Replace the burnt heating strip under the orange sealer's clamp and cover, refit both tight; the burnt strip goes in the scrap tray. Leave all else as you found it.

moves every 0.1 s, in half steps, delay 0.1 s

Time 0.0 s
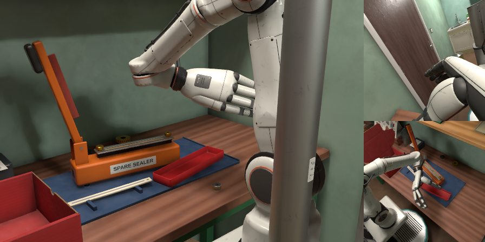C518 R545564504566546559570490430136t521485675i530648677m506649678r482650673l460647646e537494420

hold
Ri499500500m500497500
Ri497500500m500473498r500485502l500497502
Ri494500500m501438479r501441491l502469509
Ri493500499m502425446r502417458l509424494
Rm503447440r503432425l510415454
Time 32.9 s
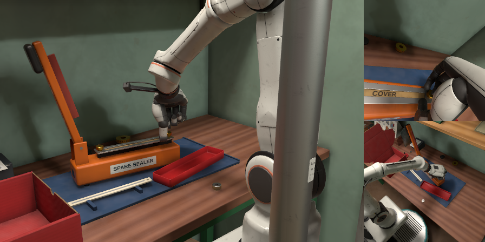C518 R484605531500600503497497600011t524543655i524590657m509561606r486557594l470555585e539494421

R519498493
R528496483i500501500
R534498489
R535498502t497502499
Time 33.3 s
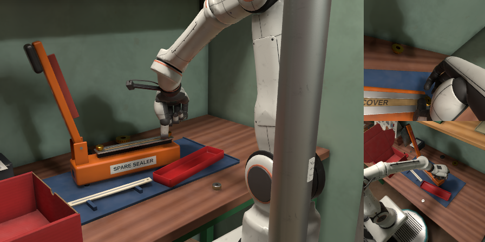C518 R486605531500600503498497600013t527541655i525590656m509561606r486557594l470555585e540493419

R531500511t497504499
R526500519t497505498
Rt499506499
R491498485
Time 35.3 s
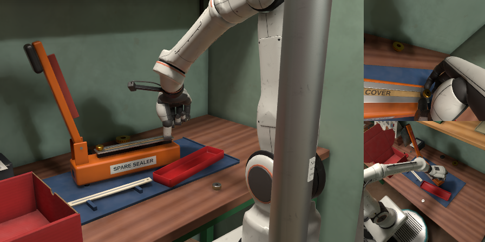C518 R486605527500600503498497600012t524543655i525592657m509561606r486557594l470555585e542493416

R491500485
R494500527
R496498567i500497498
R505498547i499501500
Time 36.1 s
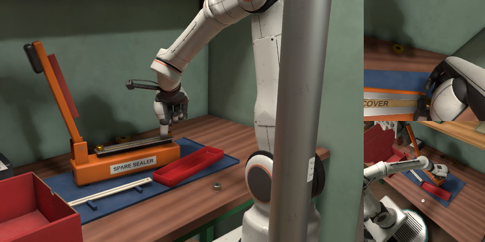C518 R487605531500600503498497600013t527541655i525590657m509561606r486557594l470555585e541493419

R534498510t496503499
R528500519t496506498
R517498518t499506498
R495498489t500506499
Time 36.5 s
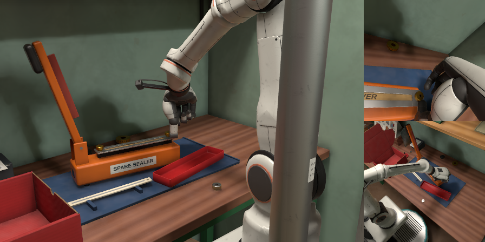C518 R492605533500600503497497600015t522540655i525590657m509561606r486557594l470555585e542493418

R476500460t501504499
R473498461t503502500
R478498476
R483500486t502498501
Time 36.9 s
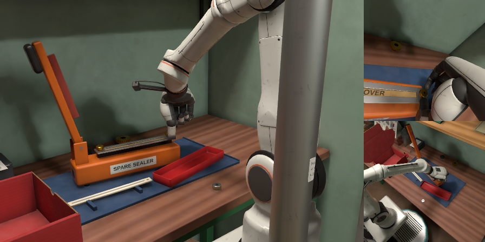C518 R489605528500600504498496600009t523545654i525591657m509561606r486557594l470555585e542493416

R483500486
R483500482
R487500484t500499500i500497499
R492500526i500496499
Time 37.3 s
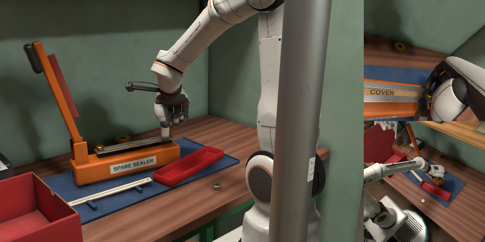C518 R485605525500600504498496600012t525543655i524593657m509561606r486557594l470555585e542493415

R495498566
R505498547i500499500
R515498503
R525496483i500501500
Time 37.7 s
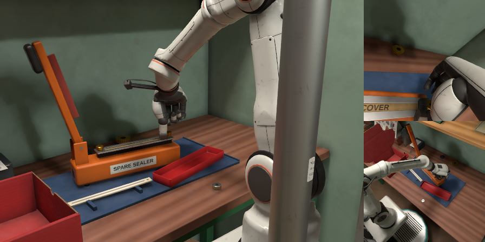C518 R484605533500600502497498600012t525542655i525590656m509561606r486557594l470555585e539494422

R532498488
R537498498t496501499
R535498509t496503499
R528500519t496505498
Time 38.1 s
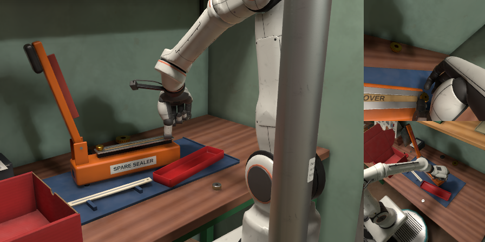C518 R489605531500600504498496600016t526539656i525591657m509561606r486557594l470555585e541493418

R516498520t499505499
R495498489t501504499
R476498460
R476498460
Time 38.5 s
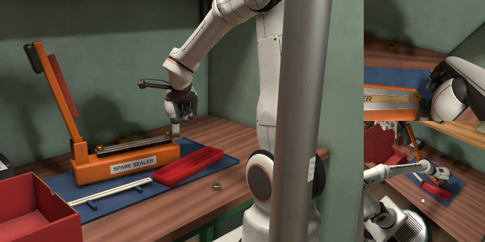C518 R492605533500600503498497600011t521544654i525591657m509561606r486557594l470555585e542493418

R484498477t503501500
R492502487t502499501
R493500493t501498501
Ri500497499
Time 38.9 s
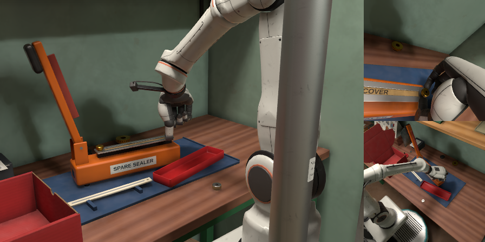C518 R488605527500600504498496600011t525544654i524593657m509561606r486557594l470555585e543493416

hold
Ri501496499
R499500497500500500500i501495499
R500500500t500503500i500498499
R503502507t500504500i500499499
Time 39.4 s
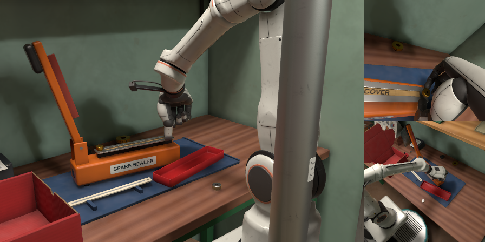C518 R488605527500600503498497600013t524543655i524593657m509561606r486557594l470555585e542493416

R507502514
R507500512t500502500
Rt500497500
Rt500501498i500497499m500500499r500500499l500500499
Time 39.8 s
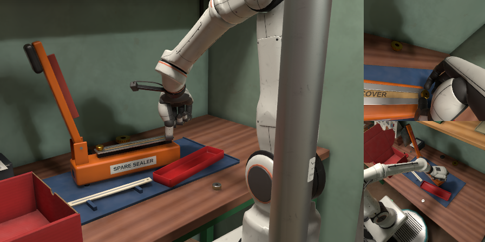C518 R489605529500600503498497600010t525545655i524592656m509561606r486557594l470555585e542493417

Rt500505497i501494498m500500496r500500496l501501497
R503496499t500509496i501492497m500499495r500500496l501501496
R502492501m500500495r500500496l501501496
R502492501t500508497i501495498m500500495r500500496l501501496
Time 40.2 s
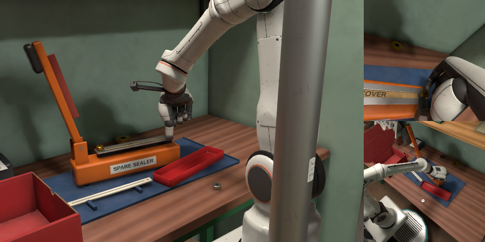C518 R489605529500600503498497600006t525546654i525586654m509561601r486557590l470556581e542493417

R502492501t500508497m500500495r500500496
R502490501t500509497i501495499m500500496r500501496l500501497
Rm500500496r500501496l500501497
Ri501494498m500500496r500501496l500501497
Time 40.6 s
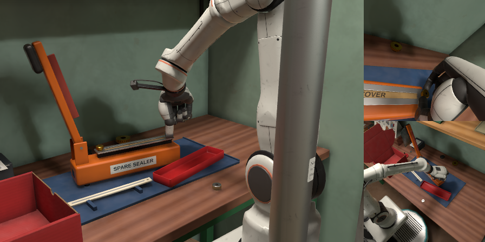C518 R489604529500600503498497600005t525547654i526586655m509561594r486558585l470558576e542493417

Rm500501496r500501496l500501497
Rl500501497
Rm500502498r499502498l500501498
hold
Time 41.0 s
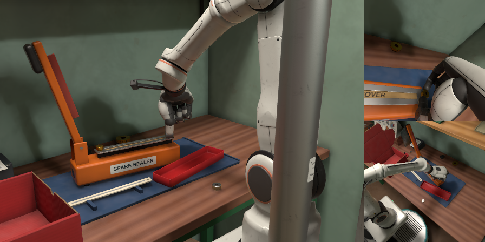C518 R489604529500600503498497600006t525547654i526586655m509562591r486559581l469559573e542493417

R501496498
R499492497m500501499r500502499
R499488497
R500482500t501506498i501495498r500501499
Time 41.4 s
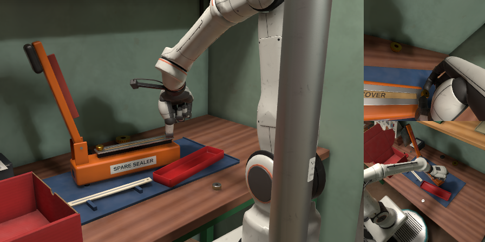C518 R489603529500600503498497600006t525548654i526586655m509564589r486561580l469559572e542493416

R502468504t501503499i500497499
R507458512500498500500i500498499
R514468526500486500500t500503499m500500501
R520486542498474499500r500500501l501500501
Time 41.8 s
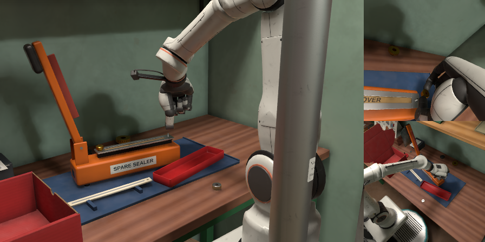C518 R490596532500600504493496600007t525547654i525587656m509564589r486561579l469559572e544493415

R523500549499470502500
R522504550501470503500t500504498i501496498
R522510546502472501500t500505498i501495498r500500499
R521516540502474501500t501506498i501494498m500500499l500500499
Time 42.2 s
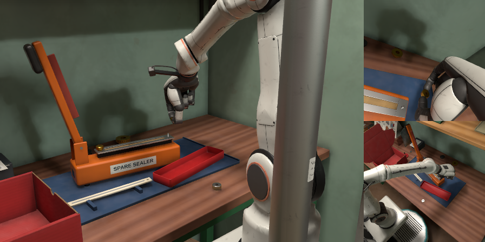C518 R494597541499600502474497596007t525547654i525587655m509564590r486561581l469559573e543493420

R519520537502474501500t501507497i501493497
R518532538502474501500t501508497
R520546539502476501500i501492497
R517566535502484501500
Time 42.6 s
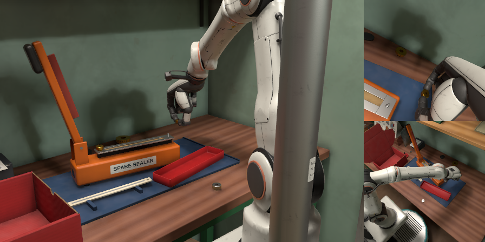C518 R497603550499600503455497589006t525548654i525586655m509564589r486561580l469559572e542495430

R513582528
R509582515
R506572506
R503556499
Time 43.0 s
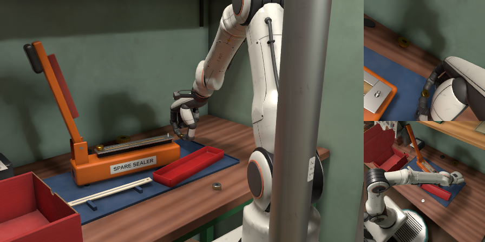C518 R500619556498600502450497587006t525548654i525586655m509564589r486561580l469559572e540500443

R501544498
R499524497
R501508496
hold
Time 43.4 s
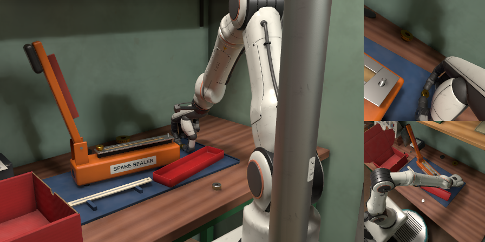C518 R500627556498600503451497587006t525548654i525586656m509564589r486561580l469559572e539503448

hold
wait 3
R499496497
hold
hold
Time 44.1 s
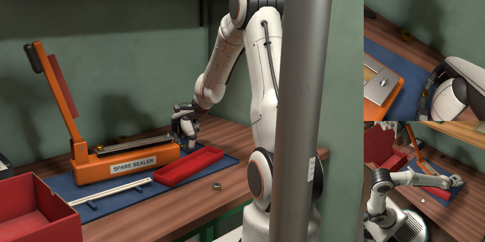C518 R500627556498600503451496587006t525548654i525586656m509564589r486561580l469559572e539503447

hold
R500500500
R501504498
R501506498
R501506498
R501498498
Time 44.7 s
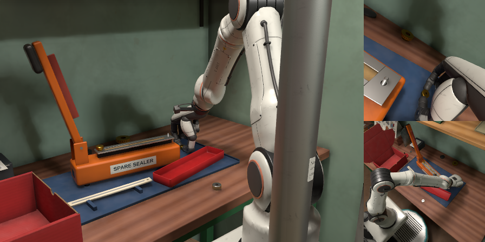C518 R500628556498600503451496587006t525548654i525586656m509564589r486561580l469559572e539503448

hold
hold
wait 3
Rt500507498i501493497
Rt500503499i501497499
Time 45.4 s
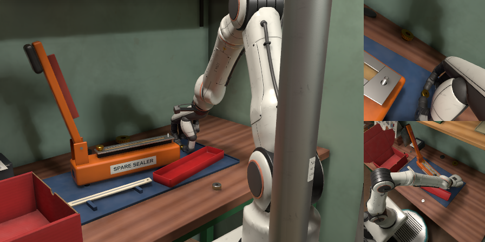C518 R500628556498600503451496587006t525548654i525586656m509564589r486561580l469559572e539503448

Rt500499500i500501500
hold
Rt500498500i499501500
Rt500498500i500502500
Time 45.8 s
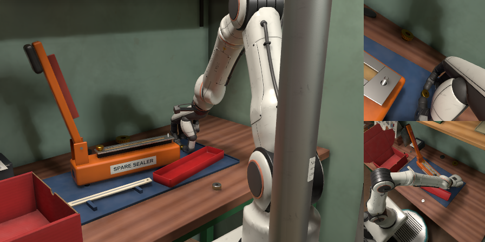C518 R500628556498600503451496587008t525546654i525588656m509564589r486561580l469559572e539503448

Rt500498500
Rt500498500
Ri500500499
hold
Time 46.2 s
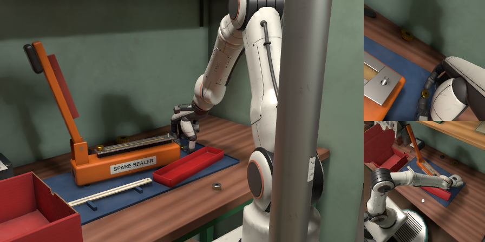C518 R500628556498600503451497587011t525544654i525590655m509564589r486561580l469559572e539503448

R499496497
R499486497
R501472498i500500501m500499503r500499502l500499502
R498448496m500498509l501498505
R494428491i500501501m500497511r500497508l502496506
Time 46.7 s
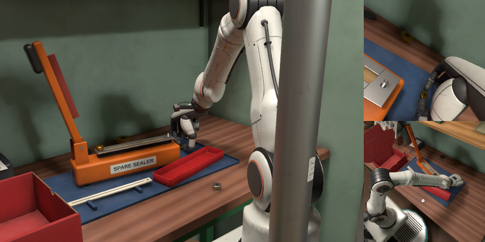C518 R500625556498600503451496587012t525544654i525590655m509564590r486561580l469559572e539502446

R482416481m500499510r500498506l501498507
R468414469t499499500m500500507
R452422456498506499500r500500503l500500505
R443436448498512499500m499500502r500500503l501500503
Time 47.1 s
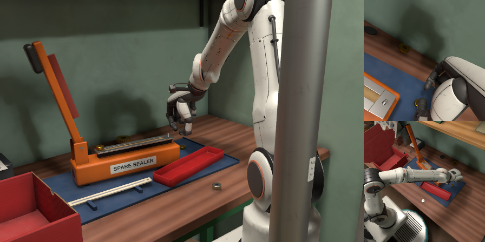C518 R495608552498600504451496587011t525543654i525590656m509561603r486558587l469556580e541497436

R438454442500516500500m499500501r500500503l501500503
R438468442500518500500m500500501r500500503
R438478442497518501500
R435484443497518501500r500499502
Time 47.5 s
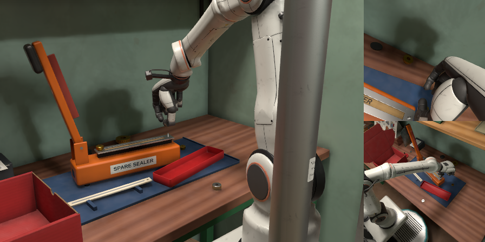C518 R481597539499600504463496593012t524543654i525591656m509561605r486558592l470556585e540494422

R433488439500518500500
R427494433500516500500
R424498430500516500500
R422500429497518501500
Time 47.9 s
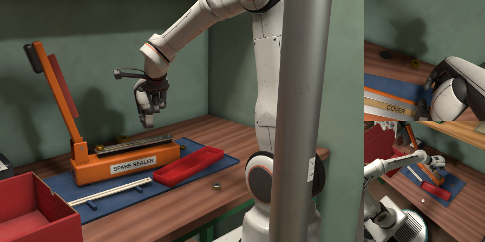C518 R465595525499600504475496597012t524542654i525591656m509561605r486557593l470556585e539493418

R424498430497516501500
R424498433498516499500
R428500435500516500500
R438504442499514502500
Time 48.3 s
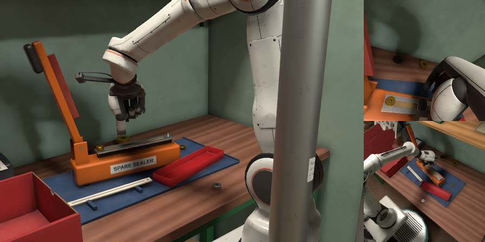C518 R448595510500600504489496599012t524542654i525591656m509561605r486557593l470556585e533494418

R450508452497512501500
R468518469
R486526486
R499520494
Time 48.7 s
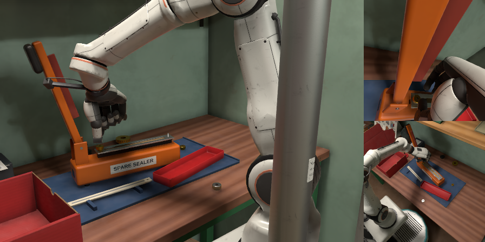C518 R439597502500600504496496600012t524542654i525591656m509561605r486557593l470556585e528495418

R503508499
R503500499499500502500
R503498499
hold
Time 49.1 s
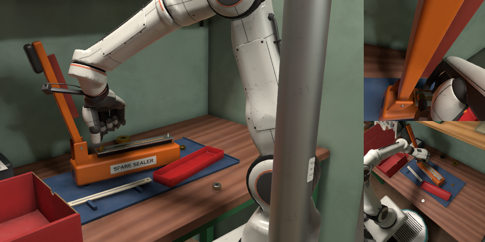C518 R438600501500600503496497600012t524542654i525591656m509561605r486557593l470556585e527496419

hold
R503498502
R505498503
hold
hold
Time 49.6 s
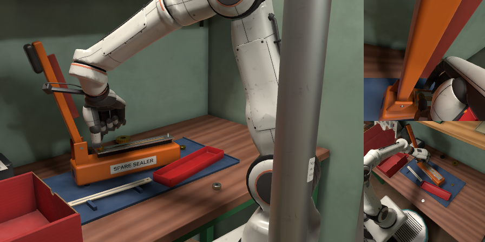C518 R439600501500600503496497600012t524542654i525591656m509561605r486557593l470556585e527496419

hold
R503508499
R503520499
R503526502
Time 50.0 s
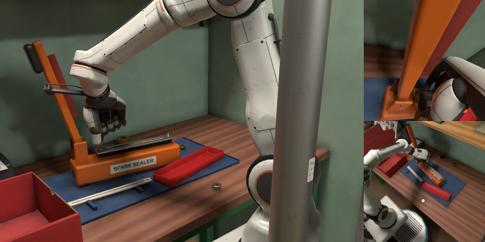C518 R439601501500600503496497600012t524542654i525591656m509561605r486557593l470556585e526496419

R503522502
R503512499
hold
hold
